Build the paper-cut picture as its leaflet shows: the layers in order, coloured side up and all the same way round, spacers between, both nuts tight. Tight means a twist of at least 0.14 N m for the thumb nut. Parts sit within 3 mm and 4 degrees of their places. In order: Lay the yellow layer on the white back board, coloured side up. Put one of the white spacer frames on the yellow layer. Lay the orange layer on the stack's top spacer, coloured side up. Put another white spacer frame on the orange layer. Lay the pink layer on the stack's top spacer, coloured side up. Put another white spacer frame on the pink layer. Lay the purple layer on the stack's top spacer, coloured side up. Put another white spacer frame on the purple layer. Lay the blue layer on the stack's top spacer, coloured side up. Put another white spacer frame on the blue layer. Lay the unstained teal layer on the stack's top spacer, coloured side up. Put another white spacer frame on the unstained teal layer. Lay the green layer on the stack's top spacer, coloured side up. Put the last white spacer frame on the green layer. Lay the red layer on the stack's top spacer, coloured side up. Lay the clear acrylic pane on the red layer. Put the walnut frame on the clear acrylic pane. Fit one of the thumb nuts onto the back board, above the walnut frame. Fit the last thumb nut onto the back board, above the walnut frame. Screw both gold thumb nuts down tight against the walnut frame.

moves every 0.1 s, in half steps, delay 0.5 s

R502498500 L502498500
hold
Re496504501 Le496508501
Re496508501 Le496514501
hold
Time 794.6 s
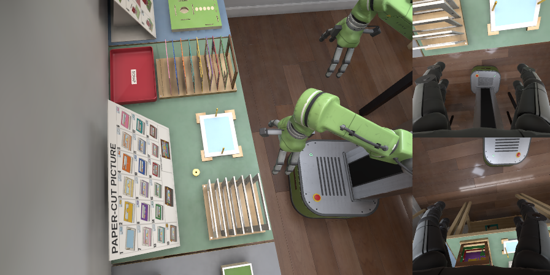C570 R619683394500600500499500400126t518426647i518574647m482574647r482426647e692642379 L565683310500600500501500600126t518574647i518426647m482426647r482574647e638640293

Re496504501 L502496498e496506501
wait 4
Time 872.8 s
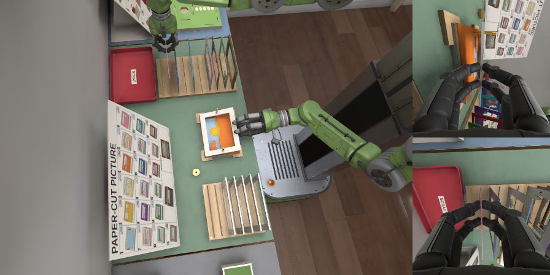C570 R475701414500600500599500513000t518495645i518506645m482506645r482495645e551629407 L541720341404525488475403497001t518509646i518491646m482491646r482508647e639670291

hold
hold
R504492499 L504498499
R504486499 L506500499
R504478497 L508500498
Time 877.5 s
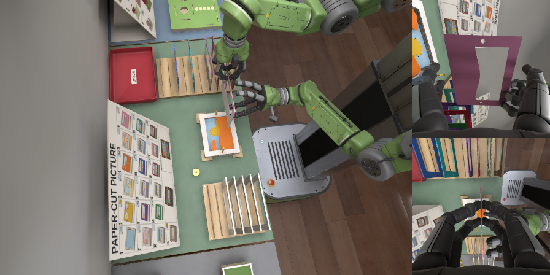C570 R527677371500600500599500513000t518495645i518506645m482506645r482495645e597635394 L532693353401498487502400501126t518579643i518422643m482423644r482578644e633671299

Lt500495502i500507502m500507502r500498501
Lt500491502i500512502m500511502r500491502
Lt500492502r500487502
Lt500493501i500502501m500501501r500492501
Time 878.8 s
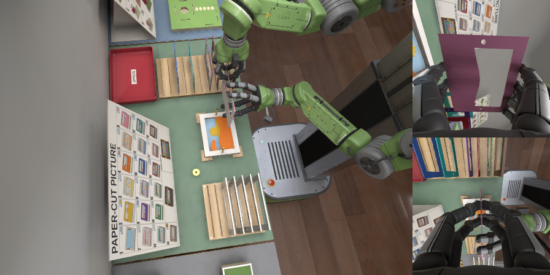C570 R527676371500600500599500513000t518495645i518506645m482506645r482495645e597635394 L529692353401498487502400501125t518573646i518432647m482432647r482572646e633671300

Ri500501500m500501500r500499500
Rt500499500i500501500m500501500r500499500
Rt500499499i500501499m500501499r500499499
Rt500498500i500502500m500502500r500498500
Rt500490500i500509500m500509500r500491500
Rt500486501i500515500m500515501r500485501
Rt500488501i500512501m500512501r500487501
hold
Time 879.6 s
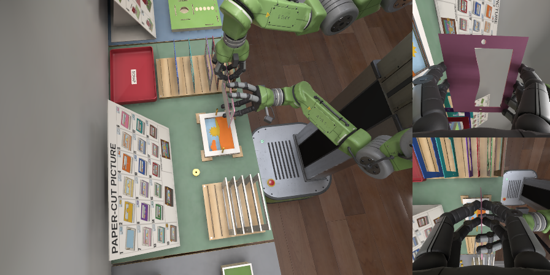C570 R527677371500600500599500513000t518492646i518509646m482508646r482492646e597635394 L529692353401498487502400501125t518573647i518432647m482432647r482572646e633671300

hold
Rr500499500
Rm500501500
hold
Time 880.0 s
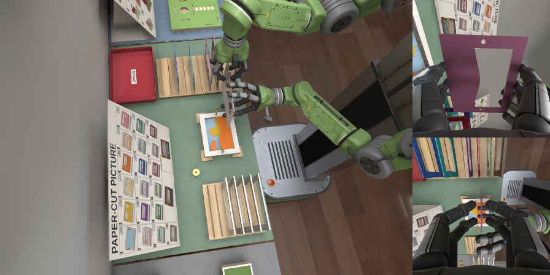C570 R527677371501600500599499513022t518481646i518519646m482518646r482482646e597635394 L529692353401498487502400501125t518573647i518432647m482432647r482572646e633671300

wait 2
R501500504
R500500512
R499498525e503506505 L502500498500500498500
R498496539e504508509 L501500496501500494500
R495498556t500505500i500494500m500494500r500505500e501508514 L502498489501498485500
R491502567m500490500r500511500e501502516 L501498484503498475500e503494495
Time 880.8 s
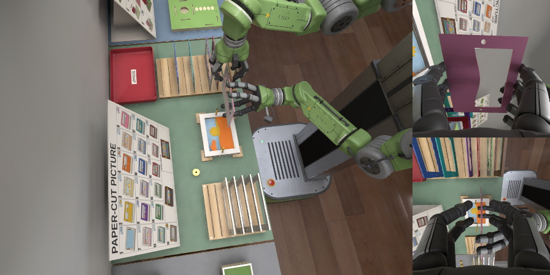C570 R527677371500600500599500513030t518477647i518523647m482523647r482477646e597635394 L529692353401498487502400501125t518573647i518432647m482432647r482572646e633671300

R486512572t500505500i500494500m500495500r500510500 L500498478505500466500e516498480
R482520571t500505500i500494500m500495500r500505500 L501498475505502462500
R479528569502502502500t500505500i500495500m500496500r500503500 L501496475505500462500
R476536574t500506497i500490496m500489496r500509496 L499498474505498462500
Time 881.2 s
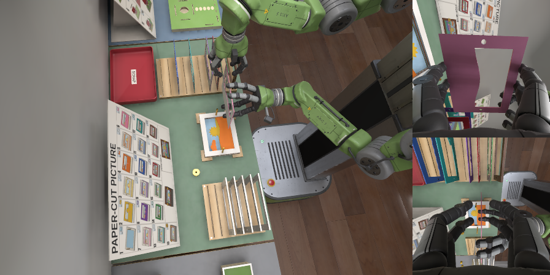C570 R527677377500600500599500513029t518478647i518523647m482523647r482477646e598637396 L529693352401502487498400500125t518573647i518432647m482432647r482572646e634671299

R475540578500500502500t500502500i500498500m500498500r500501500 L499500474505500462500
R475540578 L499500476507500462500
R476536574 L500500478507500462500
R478532566 L498500478505500462500
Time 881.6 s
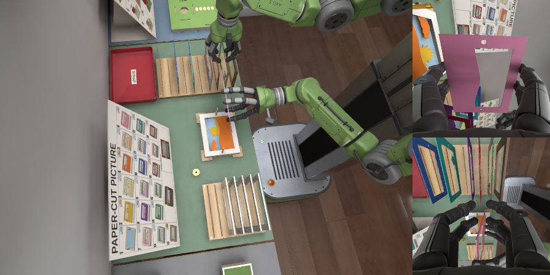C570 R523680393501600499599499513015t518485647i518515647m482515647r482486647e596638399 L529693347404527487474404497125t518573647i518432647m482432647r482572646e637670295

R484526552 L496506480505500462500
R491516535 L495510487505500462500
R495508517 L494516491504500460500
L494516491504500460500
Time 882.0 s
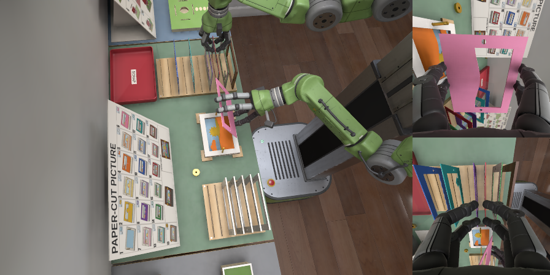C570 R517689409501600499599500513008t518488646i518512647m482511646r482489646e591642404 L529694342416553489448415493125t518573647i518432647m482432647r482572646e637669297

L494518491505498462500
L492518489505498462500
L492518489504500460500
L492518491504500460500
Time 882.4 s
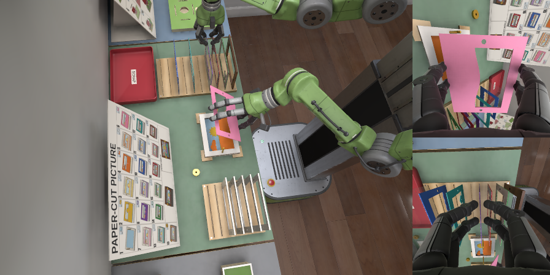C570 R513694419500600499599500513009t518487647i518512647m482512647r482488646e588643406 L528697339434574492426433491125t518573647i518432647m482432647r482572646e631668303

L492520491505500462500
L492522491505500464500
L495524493504500467500
L497528496502500469500
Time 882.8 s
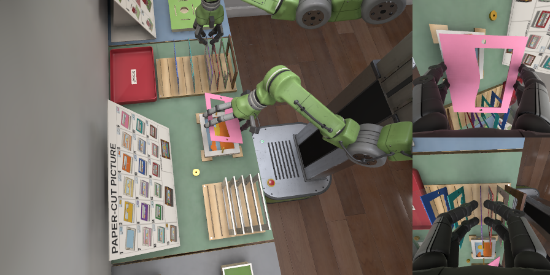C570 R513694419500600500599500513009t518487647i518512647m482512647r482488646e589643406 L527701337457590494411457488125t518573647i518432647m482432647r482572646e619666309

L500526498504500477500i500529504m500529504r500467506
L502516498503500485500
L502508498
L502502498500500498500
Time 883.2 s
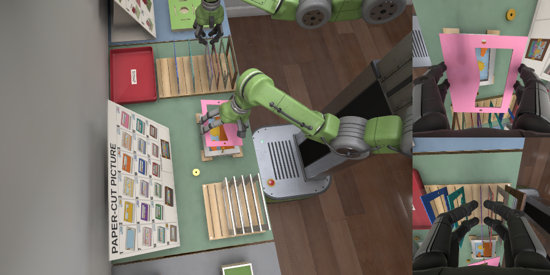C570 R513694419500600500599500513009t518487647i518512647m482512647r482488646e589643406 L526707336484599498402484487125t518573647i518432647m482432647r482572646e605662312

hold
hold
hold
hold
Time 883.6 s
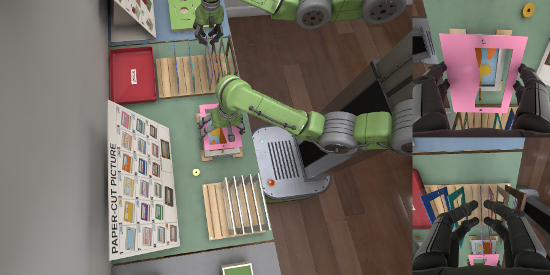C570 R513694419500600500599500513009t518487647i518512647m482512647r482488646e589643406 L525712335499600500401499487125t518573647i518432647m482432647r482572646e599660313

L504502499500498500500
R502498500 L504506499498498500500
L504512499496498501500
L504514499
L504516499
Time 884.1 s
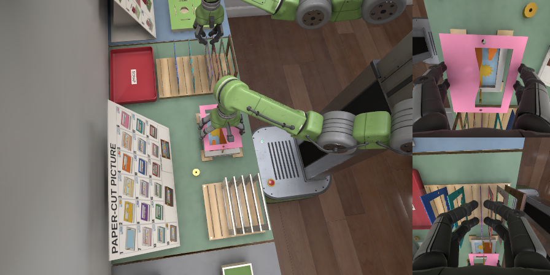C570 R513694419500600500599500513009t518487647i518512647m482512647r482488646e589643406 L525712335500600500401500487125t518573647i518432647m482432647r482572646e599660313

L504520497
L504532497500500500500
L502542498
L502544500
